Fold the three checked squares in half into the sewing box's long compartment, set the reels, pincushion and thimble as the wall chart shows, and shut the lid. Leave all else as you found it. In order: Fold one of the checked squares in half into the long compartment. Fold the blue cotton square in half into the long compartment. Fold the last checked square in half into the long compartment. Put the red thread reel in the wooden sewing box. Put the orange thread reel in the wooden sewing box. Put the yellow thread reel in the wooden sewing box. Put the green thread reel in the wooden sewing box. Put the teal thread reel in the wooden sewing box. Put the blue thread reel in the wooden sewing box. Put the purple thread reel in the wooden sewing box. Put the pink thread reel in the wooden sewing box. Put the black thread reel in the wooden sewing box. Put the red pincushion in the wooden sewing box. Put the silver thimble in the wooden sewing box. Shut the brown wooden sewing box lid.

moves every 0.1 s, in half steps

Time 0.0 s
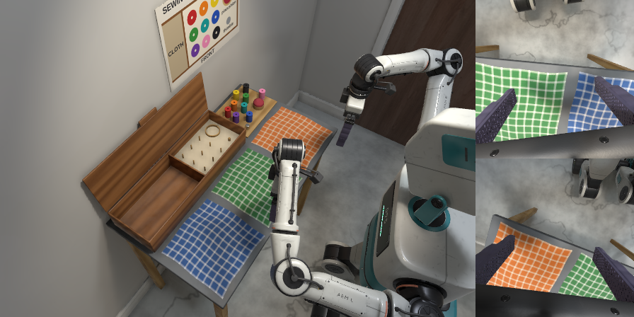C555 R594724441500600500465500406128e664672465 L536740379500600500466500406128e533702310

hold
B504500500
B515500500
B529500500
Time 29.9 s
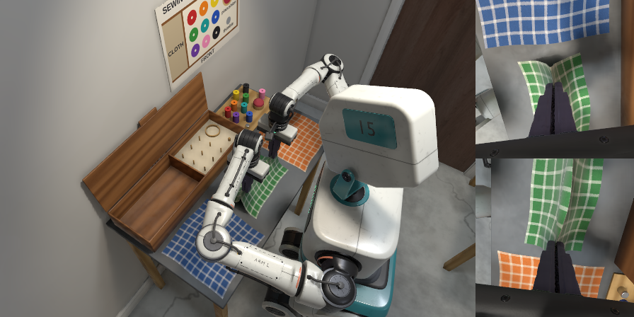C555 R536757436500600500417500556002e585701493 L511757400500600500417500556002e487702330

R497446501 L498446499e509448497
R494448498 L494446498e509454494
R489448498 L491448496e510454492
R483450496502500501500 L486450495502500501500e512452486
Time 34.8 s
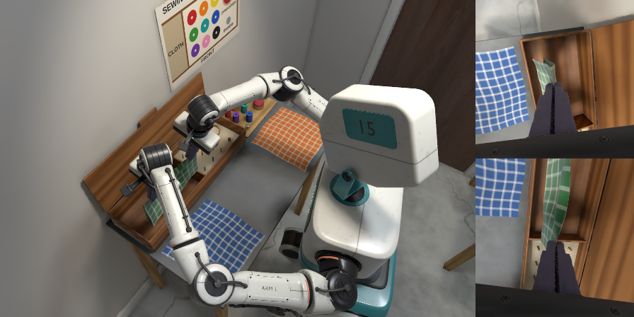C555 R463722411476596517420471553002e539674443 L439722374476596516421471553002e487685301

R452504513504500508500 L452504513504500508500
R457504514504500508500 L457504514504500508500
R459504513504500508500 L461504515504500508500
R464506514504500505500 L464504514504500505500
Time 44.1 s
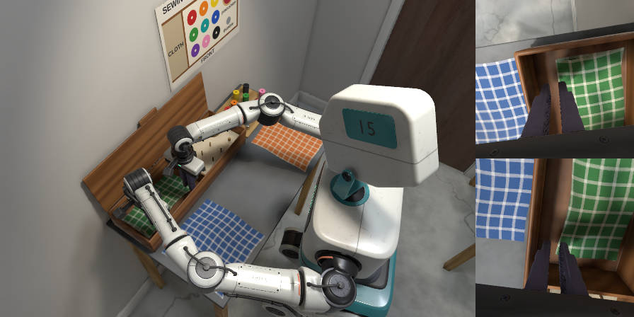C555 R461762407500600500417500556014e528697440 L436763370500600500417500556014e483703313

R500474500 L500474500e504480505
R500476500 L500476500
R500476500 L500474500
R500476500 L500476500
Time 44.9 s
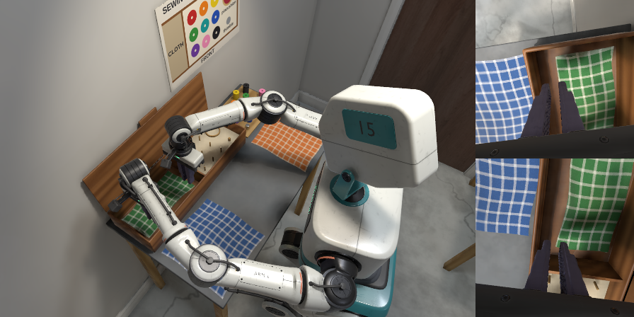C555 R461751407500600500417500556014e529693437 L436751370500600500417500556014e484698315

R500484500 L500484500
R500486500 L500486500
R500488500 L500486500
R500488500 L500488500
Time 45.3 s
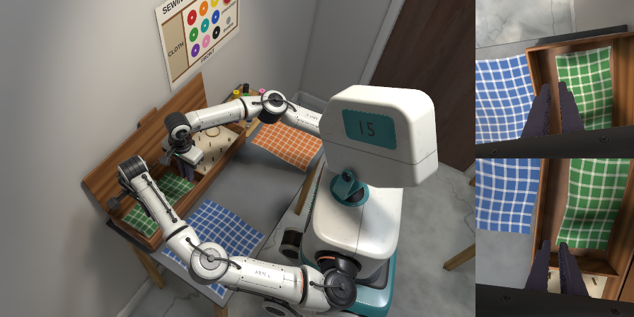C555 R461748407500600500417500556014e529692436 L436748370500600500417500556014e485696316

R500488500 L500490500
R500490500 L500490500
R500492500 L500492500
hold
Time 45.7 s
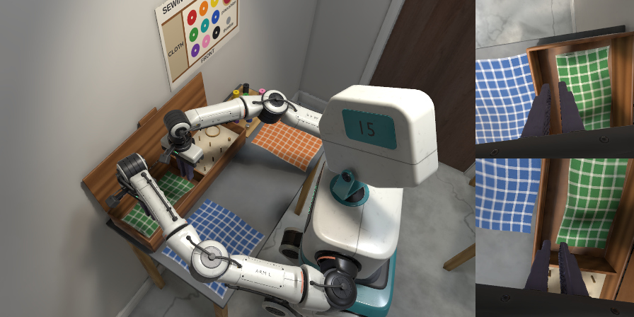C555 R461746407500600500417500556014e529691435 L436746370500600500417500556014e485695316

hold
hold
R504500498500500500540 L502500497500500500540
R507500493500500500540 L507500493500500500540
R511500491500500500540 L511500491500500500540
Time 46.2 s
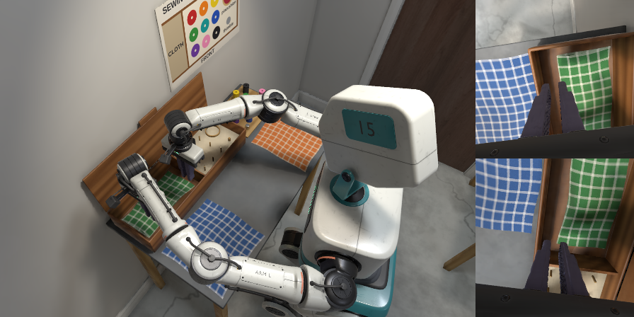C555 R461746406500600500417500556014e529690436 L437746370500600500417500556014e485695315

R516502487500500500540 L515500486500500500540
R520502482500500500540 L518500484500500500540
R524500480500500500529 L524500480500500500527
R527500478 L527502478
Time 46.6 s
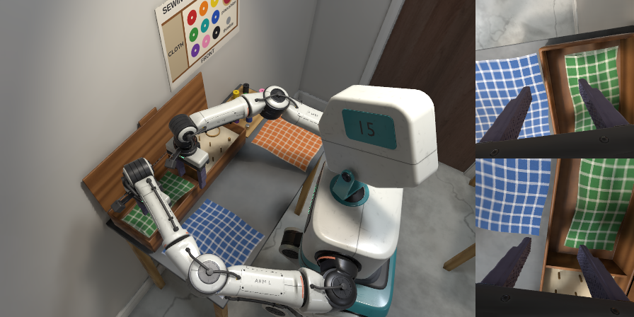C555 R466746403500600500417500556077e530689439 L441746366499600500417500556077e484696307

R531502473 L530502474e501498452
R536502469 L535502470e502496451
R540500467 L537500467e504498452
R542502463 L541502465
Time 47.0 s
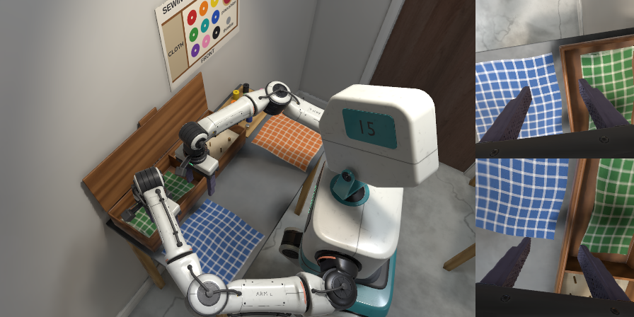C555 R474746396500600500417500556077e532688442 L448746360499600500417499556077e485695296

R546502461 L545502463
R550502459e507486505 L547502460
R548504458e506484499 L548504458
R547508460e502492497 L544508460
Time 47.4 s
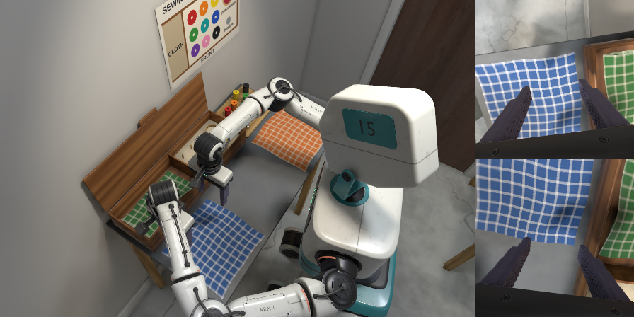C555 R484747387500600500417499556077e533685443 L458747351499600500417499556077e487697283

R545514463 L542514463
R538524470 L538524470
R531534475 L530534477
R522542481 L521540483
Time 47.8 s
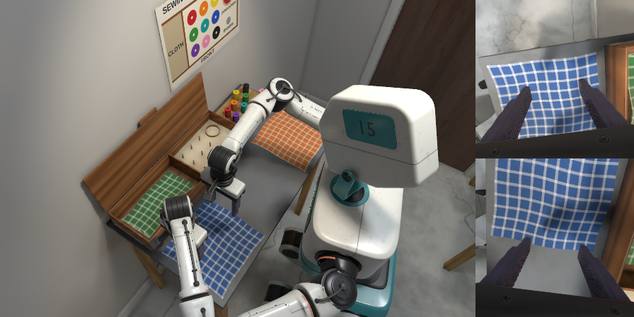C555 R493752380500600500417500556077e533686443 L467752344499600500417499556077e490700274

R515544489 L515544489
R510542492 L511544491
R509540494 L507540493
R506538495 L508538496e503508492
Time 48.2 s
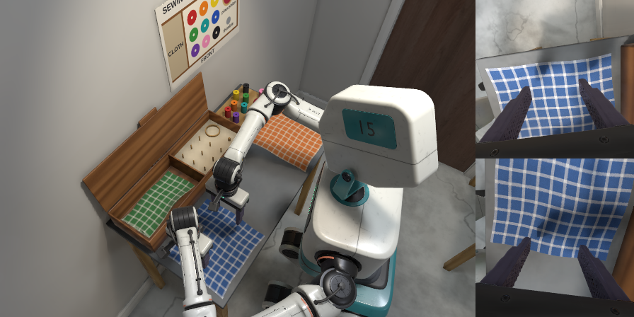C555 R495760378500600500417500556077e532689443 L469760342500600500417500556077e491704270

R505536496 L507536497
R505532496 L504532498
R503530499 L501530498
R500526500 L501526498
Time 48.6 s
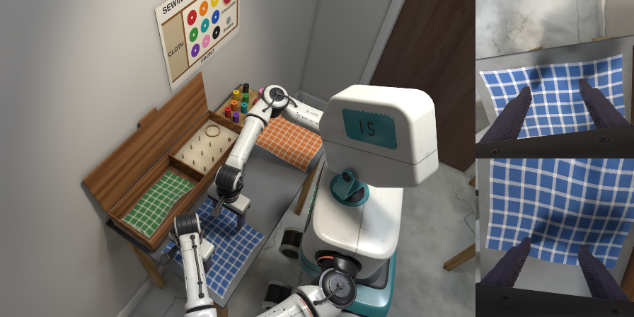C555 R496769377500600500417500555077e530693443 L470769341500600500417500556077e491707269

R500524500 L501524498
R500520500 L500520500
R500518500 L500516500
R500514500 L500514500
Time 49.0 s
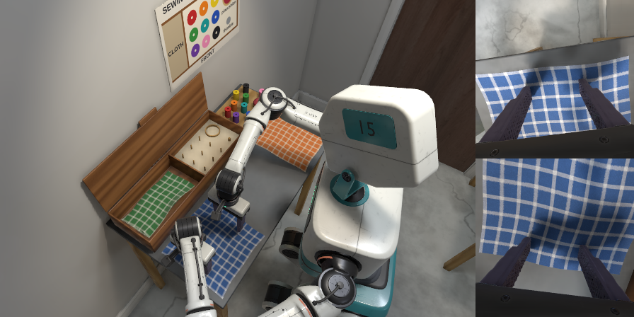C555 R496774377500600500417500556077e530695443 L470774341500600500417500556077e491709269

R500512500 L500512500
R500508500 L500508500
R500506500 L500506500
hold
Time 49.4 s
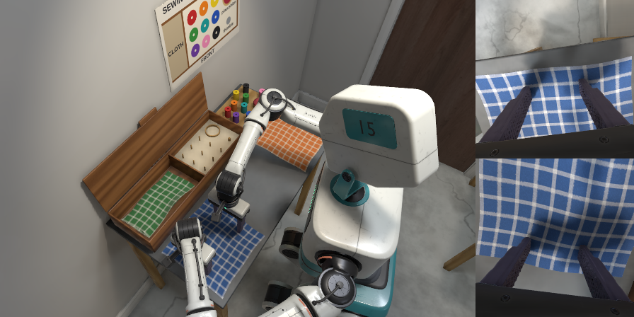C555 R496776377500600500417500556077e530696443 L470775341500600500417500556077e491709269

hold
R500502500500500500497 L500504500500500500497
R500502500500500500508 L500504500500500500496
L500504500500500500508
R500502500500500500497
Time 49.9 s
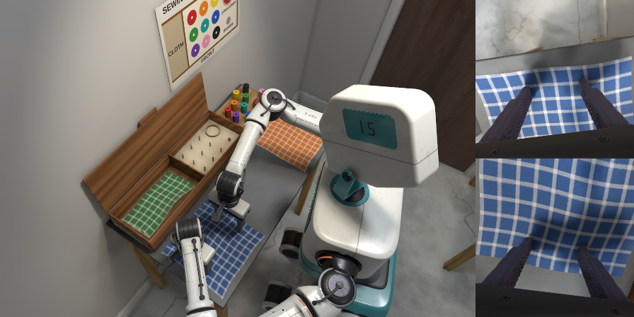C555 R496776377500600500417500556075e530696443 L470775341500600500417500556076e491709269

L500504500500500500508
L500504500500500500497
R499502502500500500497
hold
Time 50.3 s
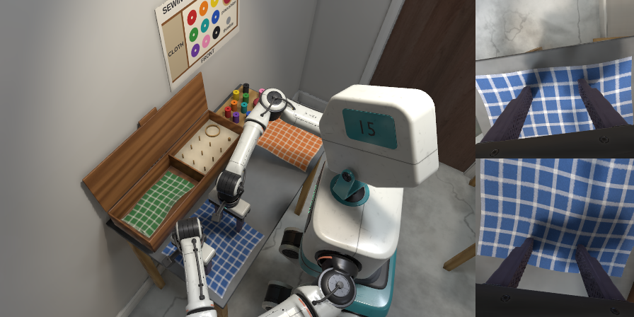C555 R496776377500600500417500556069e530696443 L471775341500600500417500556071e491709269

R499504502500500500497 L500504500500500500497
hold
R500502500500500500497 L500504500501500498497
hold
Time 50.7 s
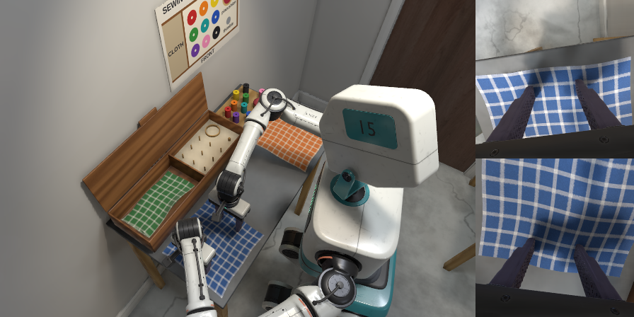C555 R496776377500600500417500556064e530696443 L471775341500600500417500556066e491709269

R498504499500500500497 L500504500500500500497
hold
R499502502500500500497 L500504500500500500497
hold
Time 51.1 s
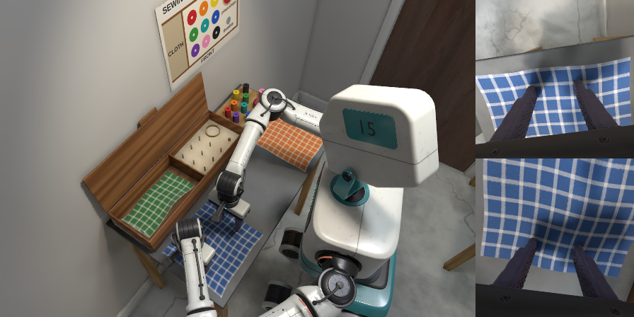C555 R496776377500600500417500556059e530696443 L471775341500600500417500556061e491709269

R500504500500500500497 L498504499500500500497
hold
R500502500500500500497 L498504499500500500497
hold
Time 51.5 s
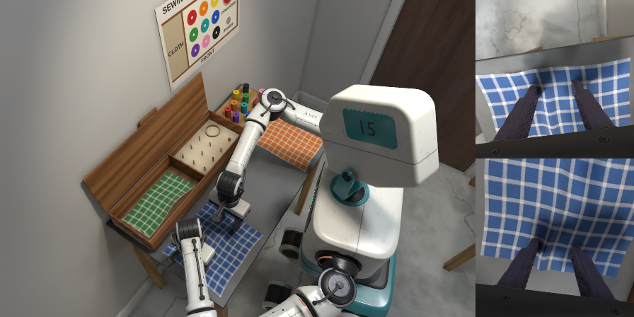C555 R497776377500600500417500556054e530696443 L471775341500600500417500556056e491709269

R497504501500500500497 L500504500500500500497
hold
R499502502500500500497 L498504499500500500497
hold
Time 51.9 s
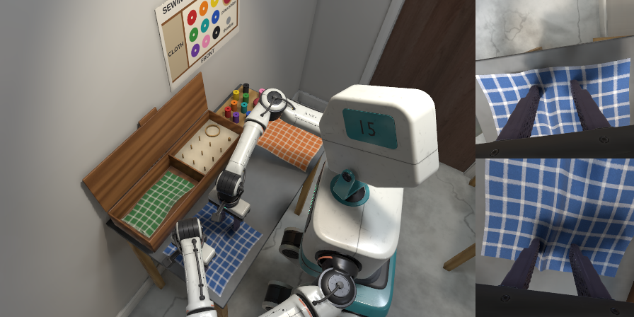C555 R496776377500600500417500556048e530696443 L471775341500600500417500556051e491709269

R500504500500500500497 L497504501500498500497
hold
R500502500500500500497 L500504500500500500497
hold
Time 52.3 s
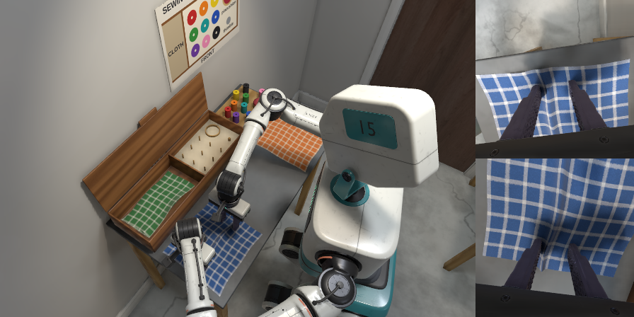C555 R497776377500600500417500556043e530696443 L470775341500600500417500556045e491709269

R497504501500500500497 L500504500500500500497
hold
R500502500500500500497 L500504500500500500497
hold
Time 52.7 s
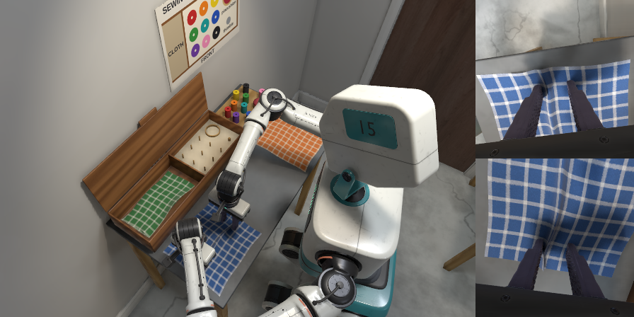C555 R496776377500600500417500556038e530696443 L471775341500600500417500556040e491709269

R500504500500500500497 L498504499500500500497
hold
R497502501500500500497 L498504499500500500497
hold
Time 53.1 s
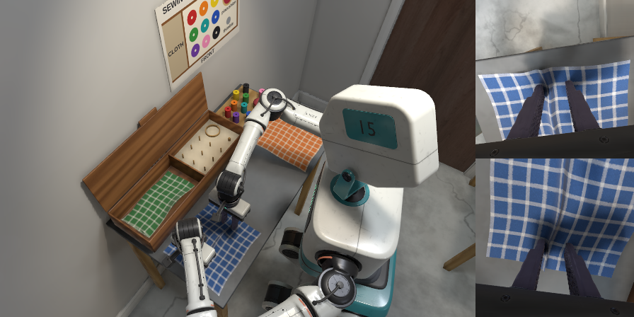C555 R496776377500600500417500556032e530696443 L471775341500600500417500556035e491709269

R499504502500500500497 L500504500500500500497
hold
R500502500500500500497 L498504499500500500497
hold
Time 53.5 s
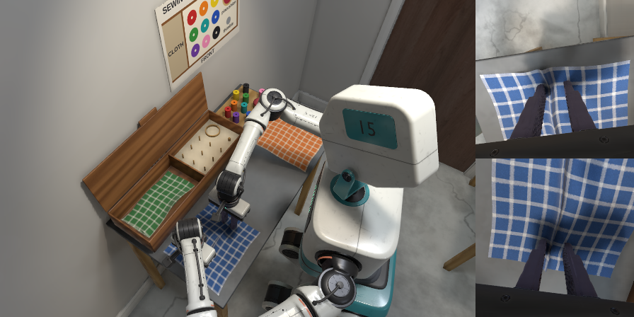C555 R496776377500600500417500556027e530696443 L471775341500600500417500556030e491709269

R500504500500500500497 L498504499500500500497
hold
R500502500501500498497 L500504500500500500497
hold
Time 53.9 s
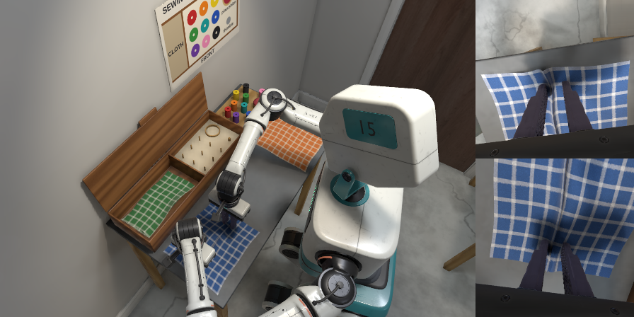C555 R496776377500600500417500556022e530696443 L471775341500600500417500556025e491709269

R500504500500498500497 L500504500500500500497
hold
R500502500500500500497 L497504501500500500497
hold
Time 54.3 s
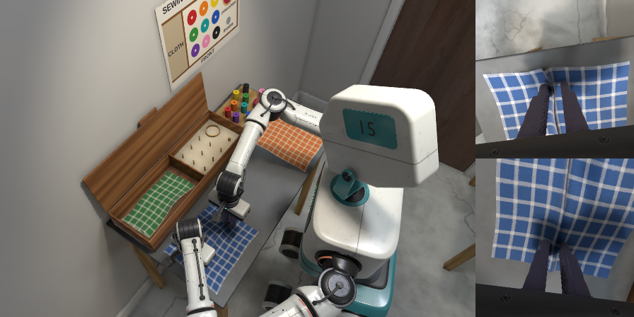C555 R497776377500600500417500555017e529696443 L471775341500600500417500556020e491709269

R499504502500500500497 L500504500500500500497
hold
R499502502500500500497 L500504500500500500497
hold
